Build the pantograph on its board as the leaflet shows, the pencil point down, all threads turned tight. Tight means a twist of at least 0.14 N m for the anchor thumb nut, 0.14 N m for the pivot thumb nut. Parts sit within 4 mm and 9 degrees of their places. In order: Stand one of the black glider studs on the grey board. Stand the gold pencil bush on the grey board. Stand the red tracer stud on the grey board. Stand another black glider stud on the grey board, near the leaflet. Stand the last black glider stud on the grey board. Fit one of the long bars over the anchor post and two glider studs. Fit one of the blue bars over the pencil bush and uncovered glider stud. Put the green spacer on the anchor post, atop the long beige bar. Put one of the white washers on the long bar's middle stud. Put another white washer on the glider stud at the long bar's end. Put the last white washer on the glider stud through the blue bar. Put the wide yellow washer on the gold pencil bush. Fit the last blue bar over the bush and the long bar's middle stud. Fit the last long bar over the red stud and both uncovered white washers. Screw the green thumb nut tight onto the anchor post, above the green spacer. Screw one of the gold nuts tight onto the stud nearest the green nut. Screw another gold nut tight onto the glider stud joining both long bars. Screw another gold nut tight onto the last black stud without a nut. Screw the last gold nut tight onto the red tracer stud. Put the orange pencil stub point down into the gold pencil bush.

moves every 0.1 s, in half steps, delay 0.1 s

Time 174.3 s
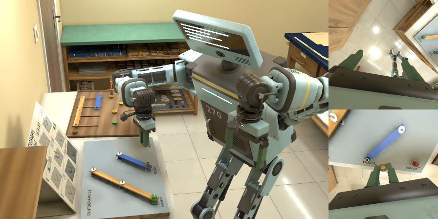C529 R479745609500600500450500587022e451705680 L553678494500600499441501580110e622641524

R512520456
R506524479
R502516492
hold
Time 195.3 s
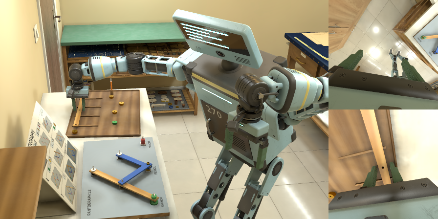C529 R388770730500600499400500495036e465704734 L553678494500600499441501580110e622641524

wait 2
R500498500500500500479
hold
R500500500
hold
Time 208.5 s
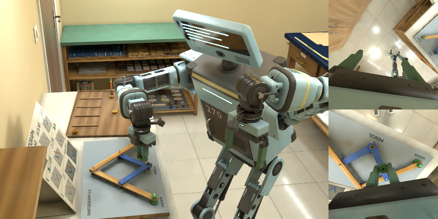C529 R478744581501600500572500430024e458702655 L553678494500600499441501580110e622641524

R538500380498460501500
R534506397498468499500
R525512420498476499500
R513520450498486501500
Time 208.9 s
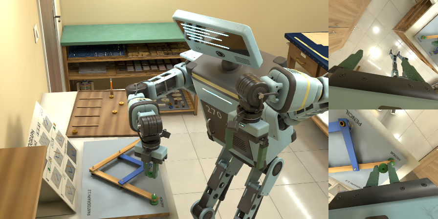C529 R486744558501600500588499453024e473699631 L553678494501600499441501580110e622641524

R505524474499492502500
R500518492500498500500
R499506498
hold
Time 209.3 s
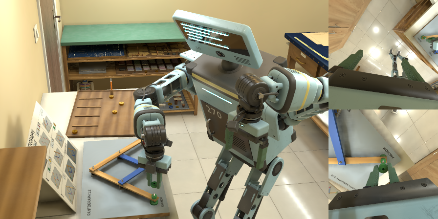C529 R490749548500600500593500463024e480700625 L553678494500600499441501580110e622641524

hold
R500518500
R500534500
R500538500
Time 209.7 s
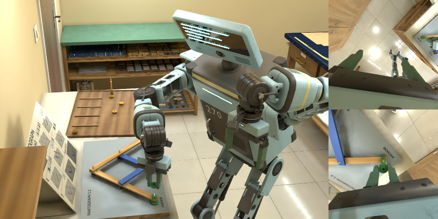C529 R489750548500600500593500462024e480701625 L553678494500600499441501580110e622641524

R500532500
R500526500
R500518500
hold
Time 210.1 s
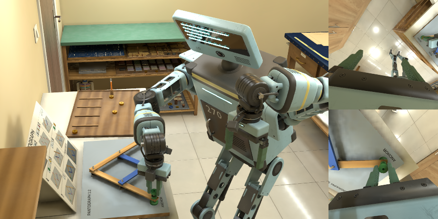C529 R489757548500600500592500462024e480705625 L553678494500600499441501580110e622641524

hold
hold
R500502500500546500500e498498501
R500504500500592500500
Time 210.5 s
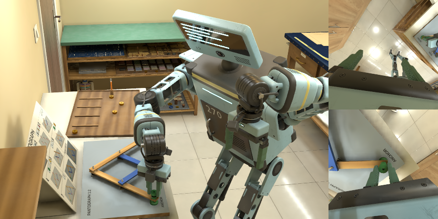C529 R489758548500600500591500458024e480705625 L553678494500600499441501580110e622641524

R500504500500610500500
R500504500500612500500
R500504500500612500500e502504501
R500504500500612500500
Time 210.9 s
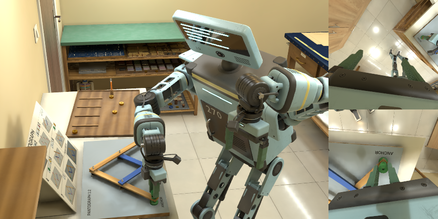C529 R489758548500600500533499406024e480707625 L553678494500600499441501580110e622641524

R500504500500612500500
R500504500500612500500
R500504500500612500500
R500504500502612501500e504506499
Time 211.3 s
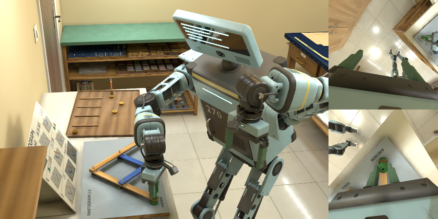C529 R489758548500600499462500408024e481708625 L553678494500600499441501580110e622641524

R499504502502612501500
R499504502500612500500
R499504502500612500500
R499504502502612501500e504508499
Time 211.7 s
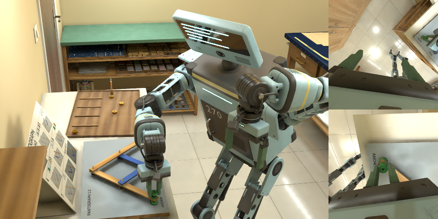C529 R489758548500600499406500466024e481710625 L553678494500600499441501580110e622641524

R502504501502612501500
R501504502500612500500
R501504502500612500500
R501504502502612501500e507510498
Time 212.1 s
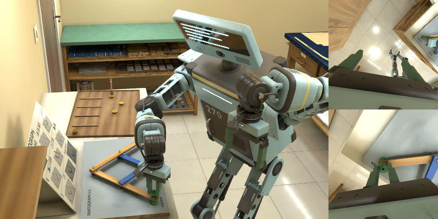C529 R489758548500600499417501555024e482712625 L553678494500600499441501580110e622641524

R502504501502612499500
R502504501501612498500
R502504501500612500500
R502504501500610500500e504512499
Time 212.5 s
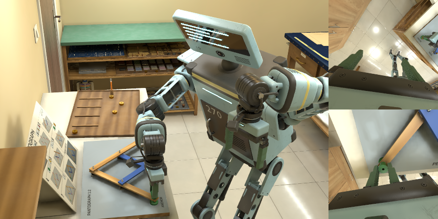C529 R489758548501600499485501599024e484715625 L553678494500600499441501580110e622641524

R502504501500612500500
R502504501500612500500
R502504501500612500500
R502504501501604498500e509512498
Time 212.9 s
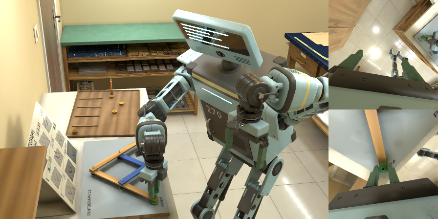C529 R489758548500600499562501578024e485717625 L553678494500600499441501580110e622641524

R502504501501566498500
hold
R502504501500504500500
hold
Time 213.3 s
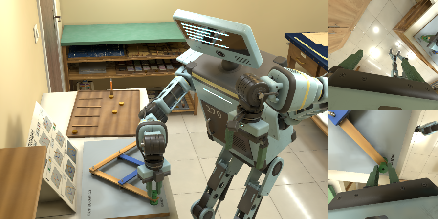C529 R489758548500600499588500548024e486719624 L553678494500600499441501580110e622641524

hold
R502504501501500498510
R502504501501500498508
hold
R500500500
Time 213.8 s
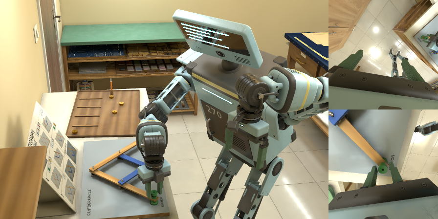C529 R489759548501600499588500548032e487719624 L553678494500600499441501580110e622641524

R500500500500492500500
R500500500500454500500
R498500499500412500500
R498500499500392500500
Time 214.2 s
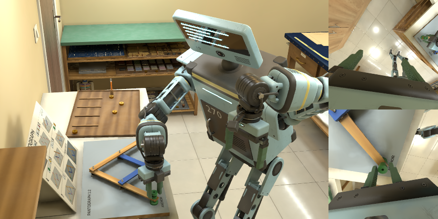C529 R490759548501600499584500554032e486719624 L553678494500600499441501580110e622641524

R500500500500388500500
R500500500500388500500e487482503
R500498500500388500500
R499498502500388500500
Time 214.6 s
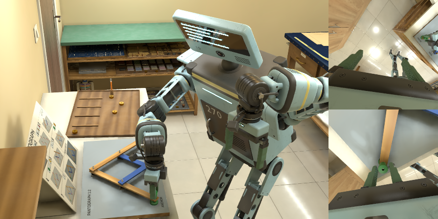C529 R489759548501600500520500598032e484716625 L553678494500600499441501580110e622641524

R500498500498388499500
R500502500500388500500
R500500500500388500500e496484501
R500500500500388500500
